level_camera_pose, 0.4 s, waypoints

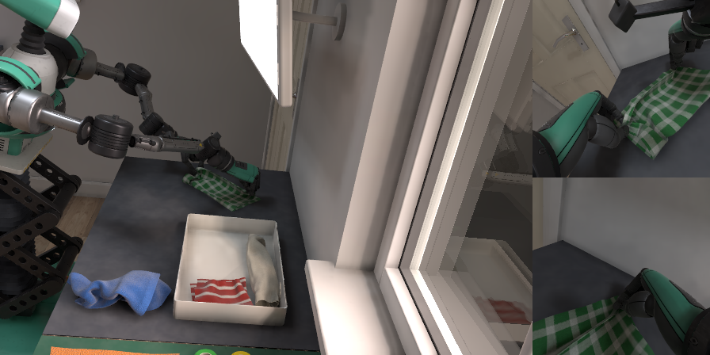R 53 780 1477, 25 95 21, 97 -25 1, 0, tips 8 49 123, 19 38 121, 7 46 63, -10 43 56, -22 42 51. L -135 780 1585, 31 95 -5, -82 24 -52, 0, tips 16 -38 123, 17 -53 124, 7 -45 63, -10 -43 56, -22 -42 51. Base. Camera 808, 6 44 90, 99 -13 0
R513695619525595521597475501000t500500500i500500500m500500500r500500500l500500500 L466695646531595495418524448000t500500500i500500500m500500500r500500500l500500500 B500500500

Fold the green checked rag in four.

R514696620525595521597474501001t509514495i501494497m500499500l501499501 L467696647530595495418524448000t501487495i502512495l501501500
